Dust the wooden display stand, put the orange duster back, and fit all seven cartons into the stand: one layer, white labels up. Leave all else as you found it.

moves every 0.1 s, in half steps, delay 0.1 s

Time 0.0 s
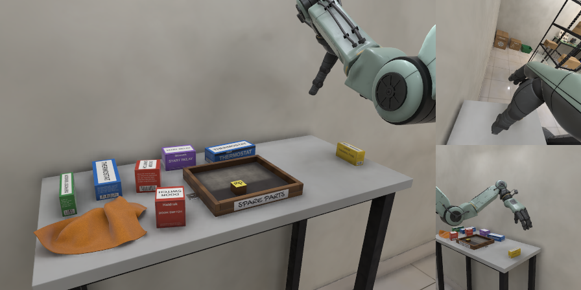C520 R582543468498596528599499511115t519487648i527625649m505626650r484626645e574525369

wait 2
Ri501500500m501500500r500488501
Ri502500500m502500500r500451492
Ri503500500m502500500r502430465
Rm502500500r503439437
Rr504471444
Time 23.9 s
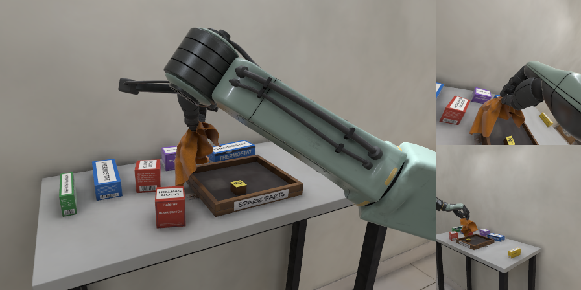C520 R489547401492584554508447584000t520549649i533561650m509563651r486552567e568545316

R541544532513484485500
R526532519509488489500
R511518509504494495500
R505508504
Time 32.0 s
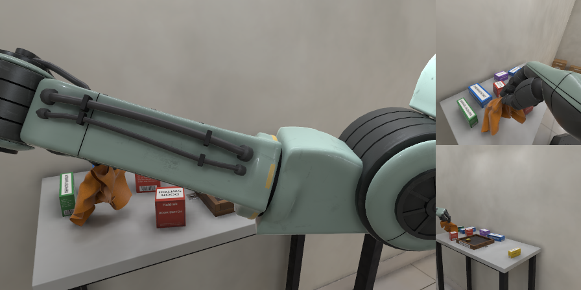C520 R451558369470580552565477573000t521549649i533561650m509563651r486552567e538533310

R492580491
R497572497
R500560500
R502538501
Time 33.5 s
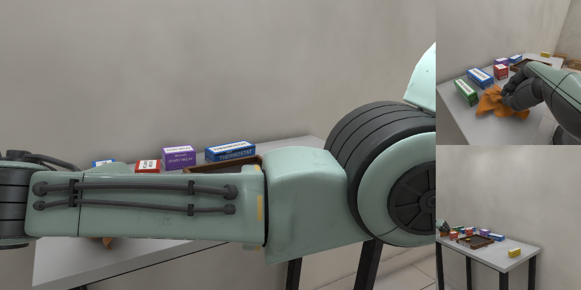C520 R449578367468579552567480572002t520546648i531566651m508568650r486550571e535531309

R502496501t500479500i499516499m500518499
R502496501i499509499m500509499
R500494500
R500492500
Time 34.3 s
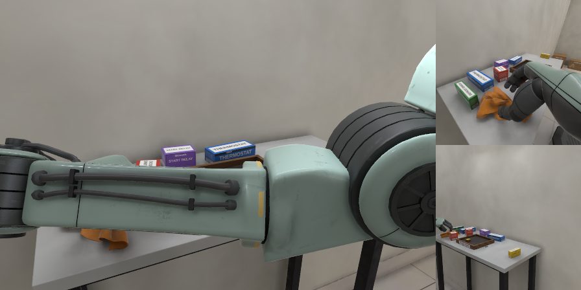C520 R449575367468579552567480571052t520520648i531591650m509592650r486548579e535531309

R503454503494506498500
R517450511492506494500
R533456523492508494500t500502500i500497499m500498500
R556474536492510494500t500506500i500494499m500495500
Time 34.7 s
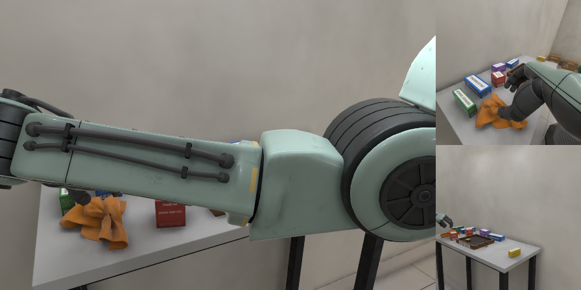C520 R452566369473583549569481570052t520521648i531591650m509592650r486548579e534531311

R575488548492508494500i500494500
R587496552492508494500m500495500
R590500555492510494500t500501500i500501500m500499500
R589500556492510494500t500506499i500498499m500497499r500500499
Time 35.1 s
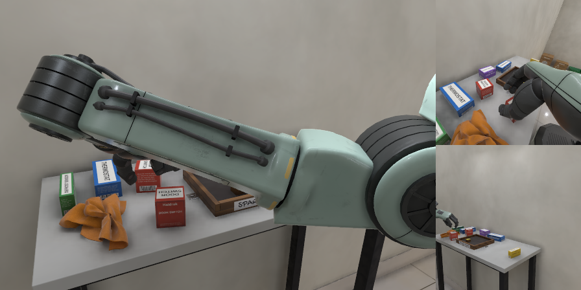C520 R469563379480587545573483566040t520526648i531585650m509586650r486548579e543536315

R587500555492510494500t500501500i500499500m500499500r500500501
R590502555491510495500t500502500i500498500m500498500r501500500
R590502555491510495500t500506499i499496499m499496499r500500498
R590502555492510494500t500499500i500501500m500501500r500500501
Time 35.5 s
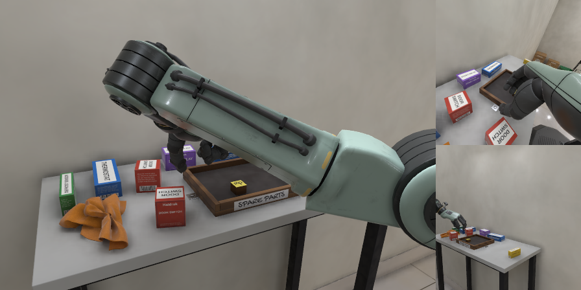C520 R490563391486591540577485562036t520529648i531584650m508584649r487548579e554540319

R590502555492510494500t500498501m500501501r500500501
R589502556491510495500
R589502556491510495500
R589502556493510496500
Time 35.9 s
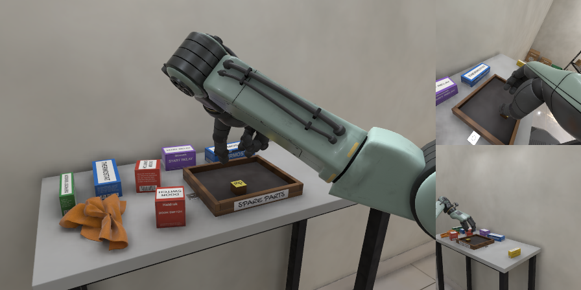C520 R510564404492594533581487558038t520528649i531585650m508585650r487548580e563543323

R590502555493510496500
R588502554491510495500
R589500556491510495500
R589500556491510495500
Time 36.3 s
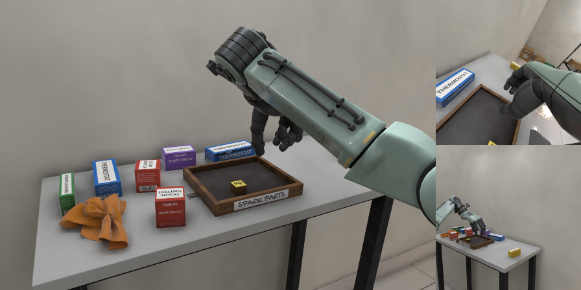C520 R530565416496596526584489553038t520528649i531585650m508585650r487548580e569544326

R589502556493510496500
R589502556491510498500
R587502552490510497500
R582502551491510495500
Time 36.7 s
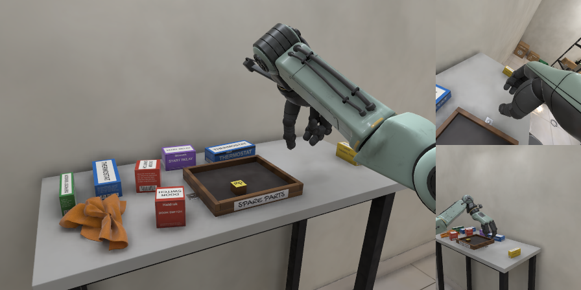C520 R551565428499598519588492547038t520528649i531585650m508585650r487548580e572543333

R578502550491510498500
R578502550491510498500
R577502549491510498500
R577502549491510498500
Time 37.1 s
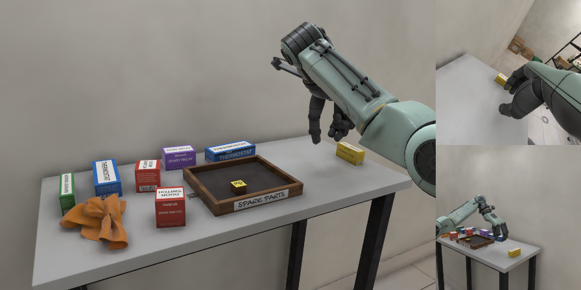C520 R569566439502599511591494541038t520528649i531585650m508585650r487548580e575541341

R575502548491510498500
R570504544491510498500
R560506538493508499500
R539506525496504499500
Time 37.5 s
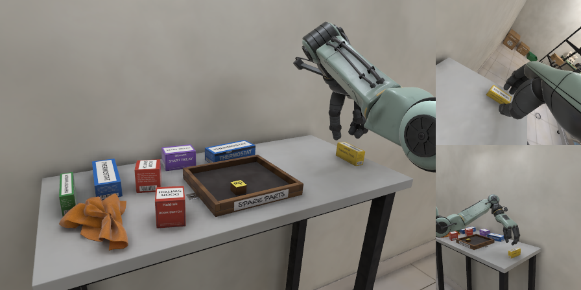C520 R585567449503600503594496534038t520528649i531585650m508585650r487548580e578537352

R520506514498502499500
R507506504
hold
hold
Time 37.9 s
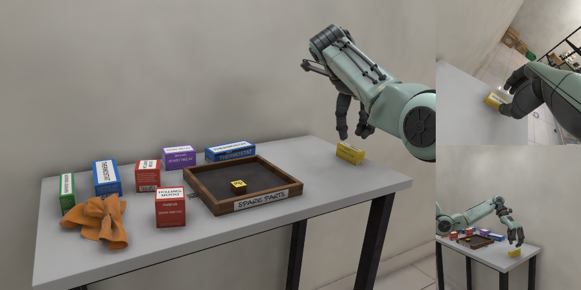C520 R590568451503600501594497533038t520528649i531585650m508585650r487548580e580535356

hold
R500506500
R500514500
R500526500
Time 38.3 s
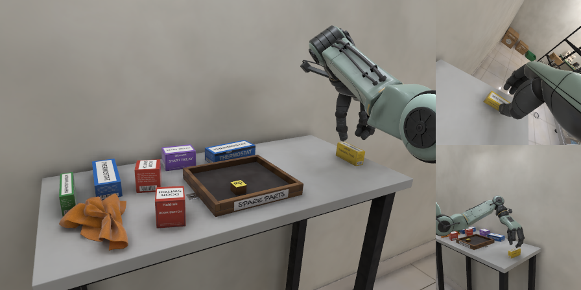C520 R590569451503600501594497533038t520528649i531585650m508585650r487548580e580535356

R500538500
R498540499
R498532499t500503499i500499500m500497499
R500520500t500506499i500496500m500494499
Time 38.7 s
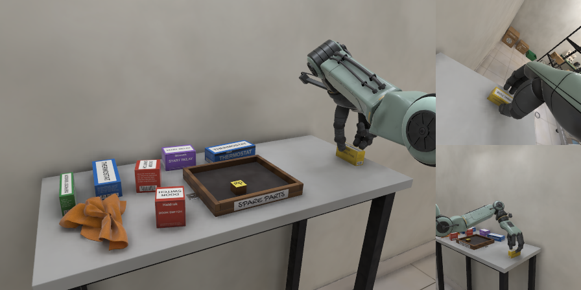C520 R589577451503600501594497533038t520528649i531585650m508585650r487548580e580536354

R500510500t500506500m500494500
Ri500496500m500495500
Rt500503500i500496500m500496500
Rt500504500i500496500m500495500
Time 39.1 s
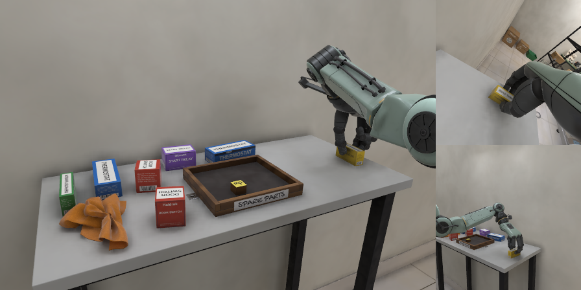C520 R589579451503600501594497533027t520534649i531581650m508578650r487548580e580536354

Rt500504500i500496500m500495500
Rt500499500i500496500m500501500
R500496500i500495500
R497492497500498500500t500504499i500499500m500497499
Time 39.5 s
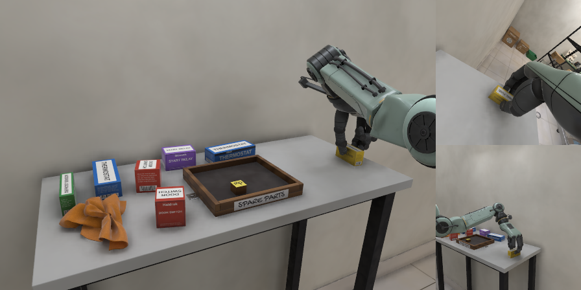C520 R589579451503600501594497533024t520534649i531577650m508576650r487548580e580536354

R486484488500490500500t500510498i499499500m500494499r500500498
R473478480500484500500t501515497i499498499m500492498r500500496
R459476468500476500500i499496499
R445478459499468502500i499495498m499493497r500500496
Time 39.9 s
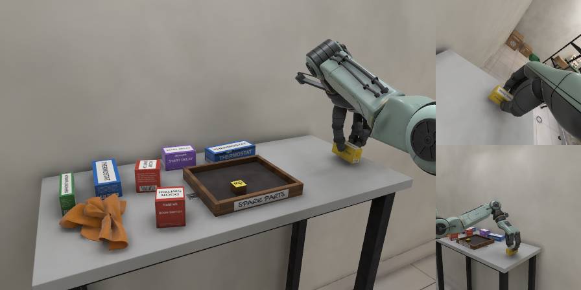C520 R585575448503600502591497542021t520536649i530577650m509575650r487549577e580538351

R442482457499466502500r500500497
R440484457499466502500r500500497
R440486457497466503500r500501497
R440488457497466503500
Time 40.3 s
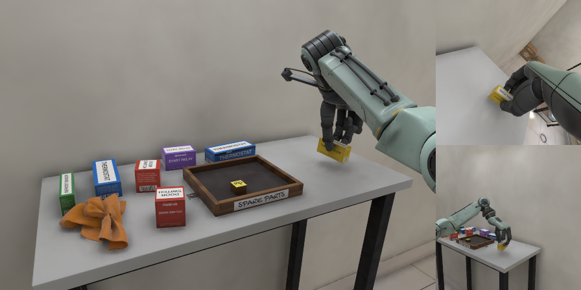C520 R572571438502600502577497564021t520536649i530576650m508575650r487549573e579542340

R440492457497464503500i500495499r500501497
R439496454497464503500
R439498454497466503500r500501497
R438496456499466502500
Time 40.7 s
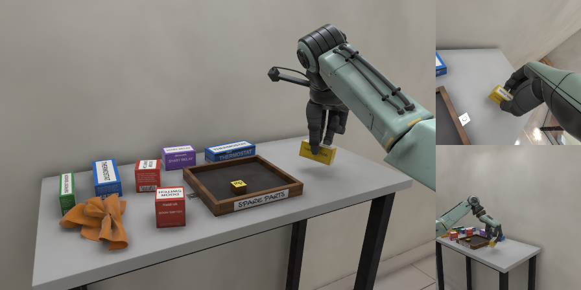C520 R558569428500600501556499583021t520536649i531576650m508575650r487550570e580545330

R437496457497466500500
R440498457496466502500r500501499
R438498456497464503500
R438498456497464503500
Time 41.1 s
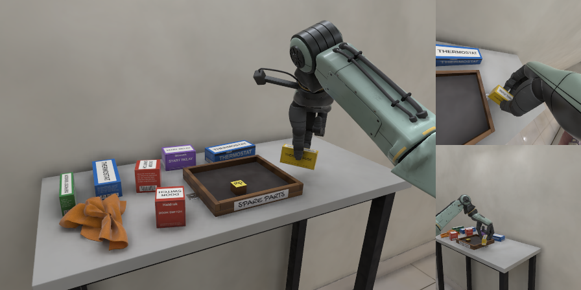C520 R544569418500600499532501595021t520536649i531576650m508575650r487551568e581546324

R440496457496466502500
R440496457496466502500
R438498456496466502500
R440496457497466500500
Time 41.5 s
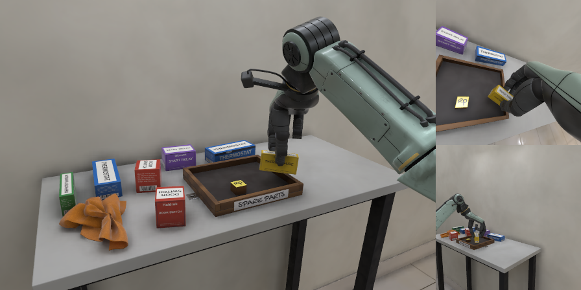C520 R530568408500600497506503600021t520536649i531576650m508575650r487551568e582547319

R441492458497466500500
R441492458497464503500
R443492459497464503500
R444494461497466500500
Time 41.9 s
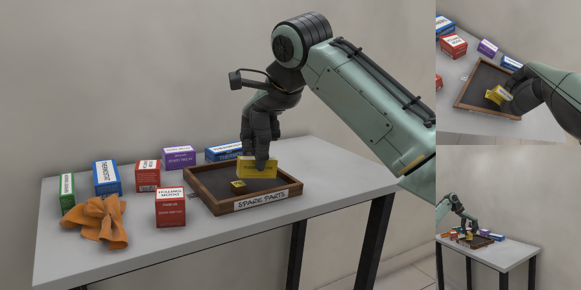C520 R517566398501600496478504597021t520536649i531576650m508575650r487551568e581547318

R450498466497472500500
R459502471497476500500
R476510482499484502500t499512497
R490516494499494502500
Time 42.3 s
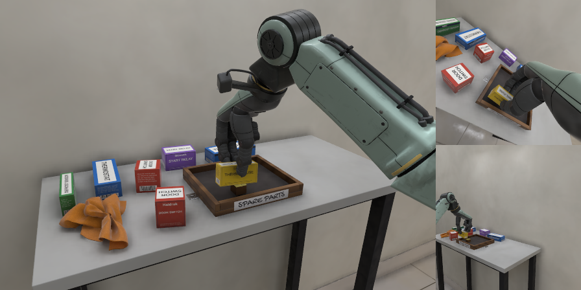C520 R507566391503600495458505591021t520536649i531576650m508575650r487551568e579547318

R497516497
R500512500
R500508500
hold
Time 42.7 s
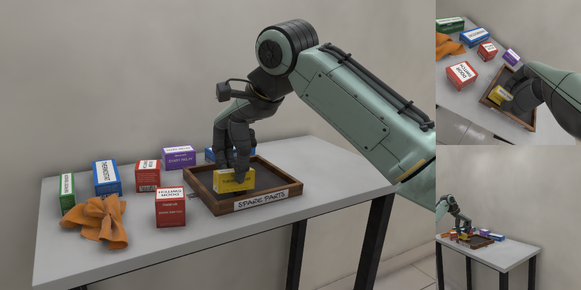C520 R506570390503600495457506590021t520536649i531576650m508575650r487551568e580547317

hold
hold
R500500500503496497500
R498502499508494494500
R498506499508494494500
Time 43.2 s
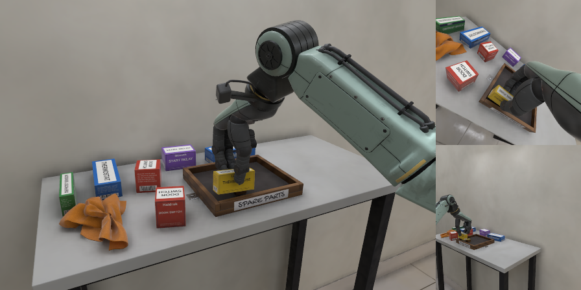C520 R506570390504600496456506590021t519536649i531576650m508575650r487551568e580547317

R500508497504496495500
R500508500
R500506503
R499504504
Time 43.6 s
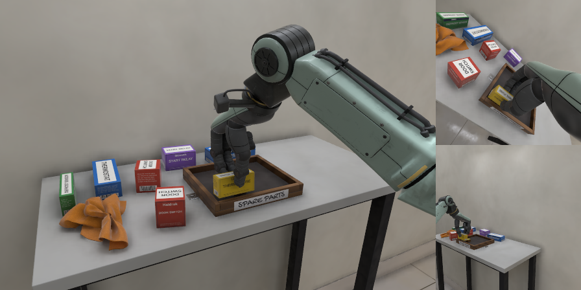C520 R506571390507600499454504588021t519536649i531576650m508575650r487551568e581547316

R499502504503500500500
R500504500507500504500
R502506494510500506500
R502508494512500505500
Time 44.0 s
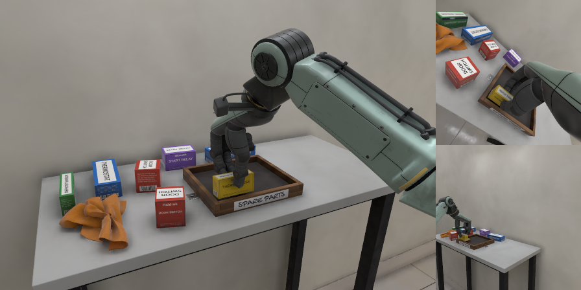C520 R506572391506600502454501589021t520536649i531576650m508575650r487551568e582547315

R501508493509500505500
R500508494
R498508496
R498508496
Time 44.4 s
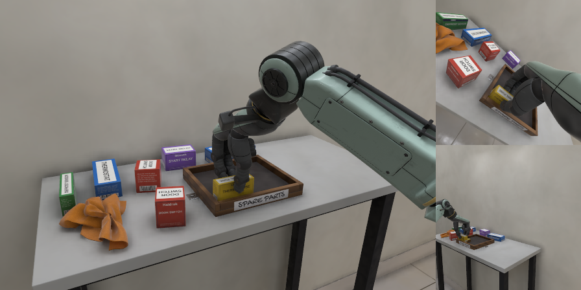C520 R506574390503600508454494588021t519536649i531576650m508575650r487551568e586548311

R500508494
R500508497
R498506499
hold
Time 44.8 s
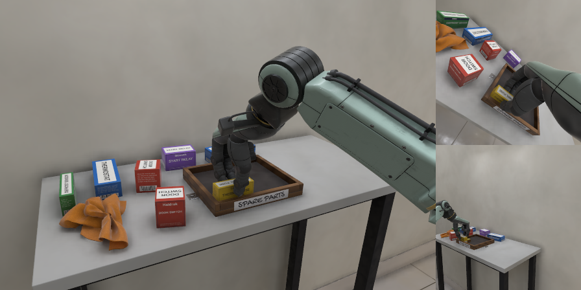C520 R506575389503600508454494589021t519536649i531576650m508575650r487551568e587548310

hold
Rt501509498i500496499m500494498
Rt500503499i500499499m500498499
Rt500499500i500501500m500501500
hold
Rt500499500i500501500m500501500
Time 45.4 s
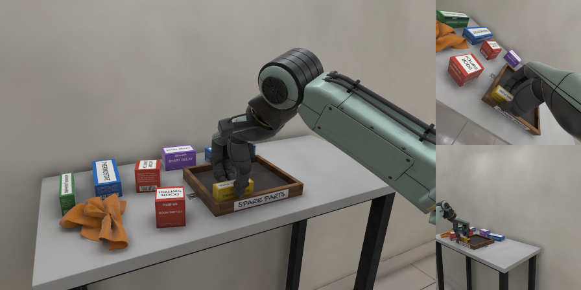C520 R506576389503600508454494589023t519534649i531577650m508576650r487551568e587548310

Rt500499500i500501500m500501500
Rt500497500i500503500m500503500
R500500500501500498500t500495500i500505500m500506500r500499503
Rt500496500i500504500m500505500r500498507
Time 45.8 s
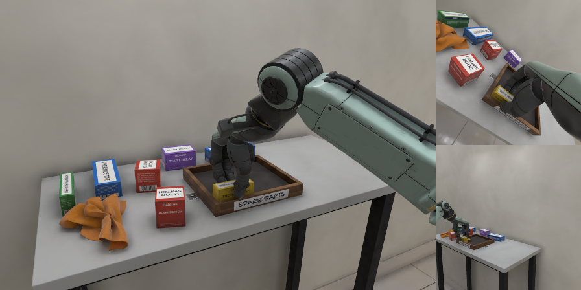C520 R506576389503600508454494588028t519532649i531579650m508579650r487551568e587548310

Rt501498500i500502500r500497508
Rt501500500r500498508
hold
Rm500499500r500500503
